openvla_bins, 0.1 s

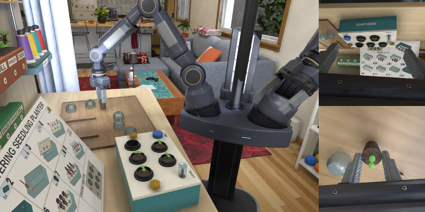R -284 -33 1124, -2 91 42, 68 32 -66, 33. L 314 -16 636, -69 68 25, 8 41 -91, 110. Base. Camera 1364, 2 -91 -41

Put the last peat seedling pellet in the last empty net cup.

135 128 111 127 124 127 74 128 128 128 128 128 128 255 128 128 128
